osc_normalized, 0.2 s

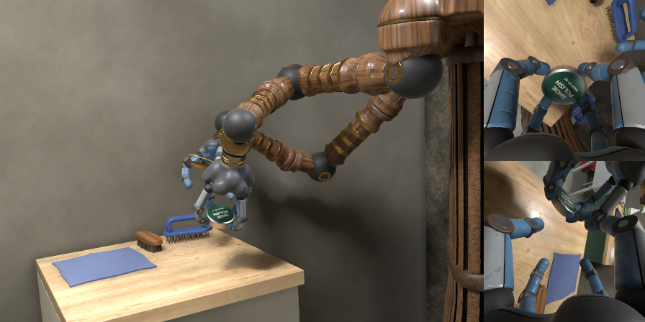R 640 137 206, -4 79 -61, 90 30 33, 99, tips 0 -60 179, 60 0 179, 0 59 179, -60 0 179. L 577 238 155, 36 -37 -86, 73 -47 50, 73, tips 0 46 178, 47 0 178, 0 -46 178, -46 0 178. Camera 115 1513 476, 29 -95 -13, -96 -29 -6

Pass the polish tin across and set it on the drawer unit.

[-0.029, 0.092, -0.029, 0.037, 0.001, 0.000, -0.02, 0.000, 0.000, 0.000, 0.000, 0.000, 0.000, 0.000, 0.000, 0.000, 0.000, 0.000, 0.000, 0.133, 0.054, 0.028, -0.075, -0.067, 0.010, 0.41, 0.000, 0.000, 0.000, 0.000, 0.000, 0.000, 0.000, 0.000, 0.000, 0.000, 0.000, 0.000]
